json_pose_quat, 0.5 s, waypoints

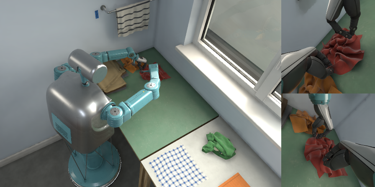R 694 -39 848, 1 1 -100, 86 51 1, 0, tips 14 43 123, 23 51 125, 4 50 125. L 725 92 825, 0 0 -100, -89 46 0, 1, tips 16 -38 123, 21 -53 125, 4 -55 124. Base. Camera -369 -777 2218, 49 39 -78, 65 -76 3
{"right": {"position": [0.694, -0.039, 0.848], "rotation": [0.002, 0.494, 0.870, 0.007], "gripper": 0.000, "thumb": [0.014, 0.043, 0.123], "index": [0.023, 0.051, 0.125], "middle": [0.004, 0.050, 0.125]}, "left": {"position": [0.725, 0.092, 0.825], "rotation": [0.001, 0.522, -0.853, 0.000], "gripper": 0.001, "thumb": [0.016, -0.038, 0.123], "index": [0.021, -0.053, 0.125], "middle": [0.004, -0.055, 0.124]}, "base": [0.000, 0.000, 0.000]}

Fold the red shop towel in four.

{"right": {"thumb": [0.014, 0.045, 0.122], "index": [0.022, 0.049, 0.125]}, "left": {"position": [0.718, 0.094, 0.846], "rotation": [-0.001, 0.509, -0.861, 0.000], "gripper": 0.000, "thumb": [0.016, -0.044, 0.121], "index": [0.021, -0.049, 0.123], "middle": [0.004, -0.054, 0.124]}}
